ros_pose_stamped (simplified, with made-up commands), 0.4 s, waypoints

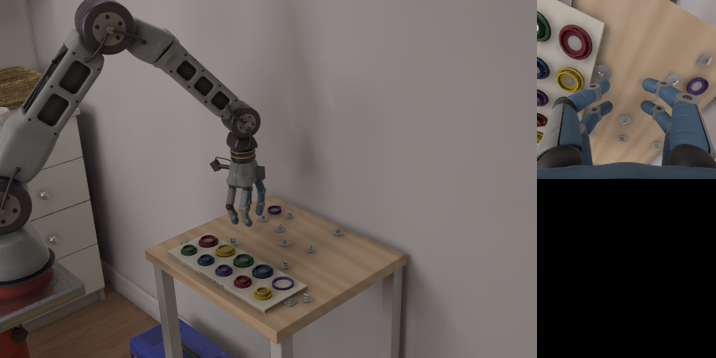R 822 -178 863, 0 0 -100, 91 41 0, 44, tips 18 -30 147, 18 30 146, -18 30 146, -18 -30 146. Base. Camera -122 -1353 1634, 60 69 -41, 74 -67 -5
pose: {position: {x: 0.8223, y: -0.1782, z: 0.8627}, orientation: {x: 0.543, y: 0.840, z: 0.001, w: 0.002}}
gripper: {position: 0.0441}
thumb: {thumb_x: 0.0184, thumb_y: -0.0301, thumb_z: 0.1465}
index: {index_x: 0.0184, index_y: 0.0300, index_z: 0.1464}
middle: {middle_x: -0.0184, middle_y: 0.0296, middle_z: 0.1464}
ring: {ring_x: -0.0184, ring_y: -0.0296, ring_z: 0.1463}
base: {forward: 0.0000, left: 0.0000, turn_left: 0.000}

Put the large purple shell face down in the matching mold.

pose: {position: {x: 0.9352, y: -0.1214, z: 0.8473}, orientation: {x: 0.507, y: 0.862, z: 0.004, w: 0.003}}
thumb: {thumb_x: 0.0184, thumb_y: -0.0297, thumb_z: 0.1465}
index: {index_x: 0.0184, index_y: 0.0295, index_z: 0.1463}
middle: {middle_x: -0.0184, middle_y: 0.0298, middle_z: 0.1463}
base: {forward: -0.0001, left: 0.0000, turn_left: 0.000}
